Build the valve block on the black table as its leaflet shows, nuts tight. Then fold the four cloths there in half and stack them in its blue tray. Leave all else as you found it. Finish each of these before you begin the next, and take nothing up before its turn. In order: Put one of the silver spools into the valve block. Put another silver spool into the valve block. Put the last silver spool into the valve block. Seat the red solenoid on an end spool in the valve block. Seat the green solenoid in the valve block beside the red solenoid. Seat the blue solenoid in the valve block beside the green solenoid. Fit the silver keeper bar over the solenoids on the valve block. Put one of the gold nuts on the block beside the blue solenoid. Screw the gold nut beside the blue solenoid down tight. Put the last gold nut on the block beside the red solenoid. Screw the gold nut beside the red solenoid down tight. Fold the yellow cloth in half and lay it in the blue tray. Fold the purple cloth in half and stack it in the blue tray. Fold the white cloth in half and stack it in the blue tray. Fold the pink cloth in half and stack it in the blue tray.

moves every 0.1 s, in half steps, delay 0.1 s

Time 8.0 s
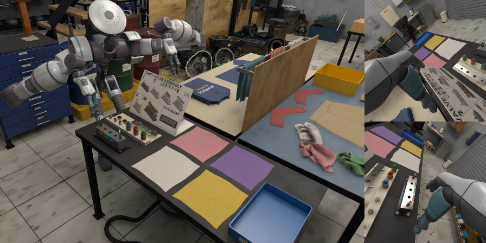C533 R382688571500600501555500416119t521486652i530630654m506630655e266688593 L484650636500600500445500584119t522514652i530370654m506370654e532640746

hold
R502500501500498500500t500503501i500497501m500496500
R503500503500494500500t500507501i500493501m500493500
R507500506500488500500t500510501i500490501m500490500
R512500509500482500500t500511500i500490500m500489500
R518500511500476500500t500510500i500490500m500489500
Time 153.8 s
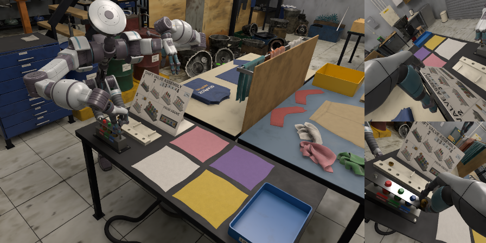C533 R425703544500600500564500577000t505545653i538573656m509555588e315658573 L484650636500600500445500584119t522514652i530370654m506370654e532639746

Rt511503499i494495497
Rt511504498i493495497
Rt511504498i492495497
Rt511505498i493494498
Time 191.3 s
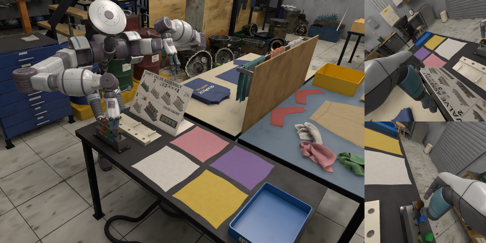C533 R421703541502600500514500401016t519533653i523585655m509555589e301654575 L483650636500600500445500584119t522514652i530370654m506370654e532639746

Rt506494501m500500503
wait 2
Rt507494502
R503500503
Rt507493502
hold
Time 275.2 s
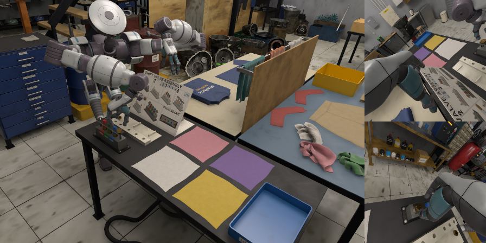C533 R424694544500600500402500480024t522527653i522589654m509554593e346619582 L484650636500600500445500584119t522514652i530370654m506370654e532640746

R494500513500464500500
R493500519500464500500
R492498523500462500500
R491498527500462500500
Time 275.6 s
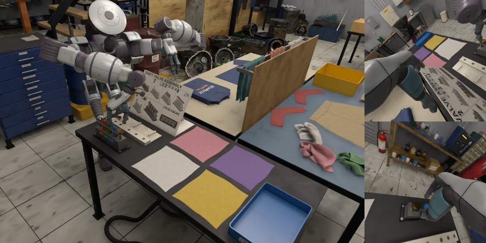C533 R423694547500600500410500455024t522527653i522589654m509554593e341615582 L484650636500600500445500584119t522514652i530370654m506370654e532640746

R490498530500464500500e460486502
R491498535500464500500e458484503
R488500536500462500500e458486503
R488500538500462500500e456488503
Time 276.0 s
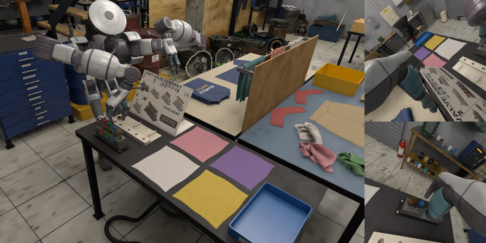C533 R421694554500600500425500434024t522527653i522589654m509554593e333613582 L484650636500600500445500584119t522514652i530370654m506370654e532640746

R488500538501464498500e456490503
R487500540501464498500
R487500542502464501500
R487498542502462501500
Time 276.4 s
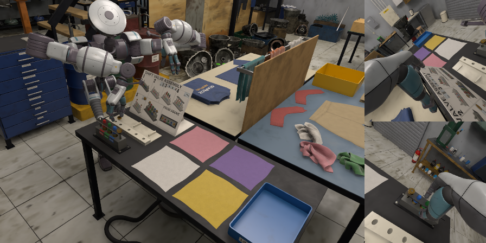C533 R419694562500600499445500416024t522527653i522589654m509554593e325610583 L484650636500600500445500584119t522514652i530370654m506370654e532640746

R487500542500462500500e453512498
R487500542500462500500e450526493
R487502542500464500500e452526493
R490500539502464499500e453520498
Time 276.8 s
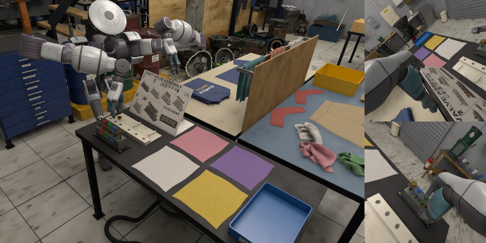C533 R416694570500600499469499405024t522527653i522589654m509554593e315613582 L484650636500600500445500584119t522514652i530370654m506370654e532640746

R492500539502464499500e452528495
R492500539500462500500e454536494
R490502537500462500500e454534496
R491502535502462501500e455536496
